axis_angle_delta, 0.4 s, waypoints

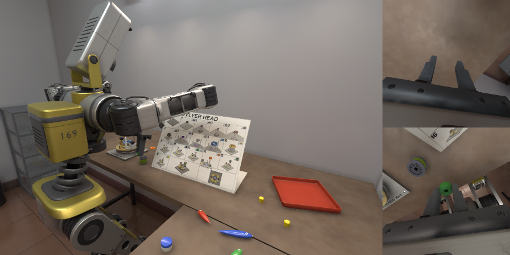R 225 -26 93, -17 5 -98, -29 -96 1, 24. L 380 514 147, 0 1 -100, -32 95 1, 40. Base. Camera -273 -723 453, 75 60 -28, 63 -78 1

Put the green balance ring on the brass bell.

right position: 1.3 14.8 0.9; rotation: 0.25 -0.09 0.96 1.1; gripper: 0.0
left position: 0.0 0.0 0.0; rotation: -0.98 0.19 -0.04 0.1
base: 0.0 0.0 0.0
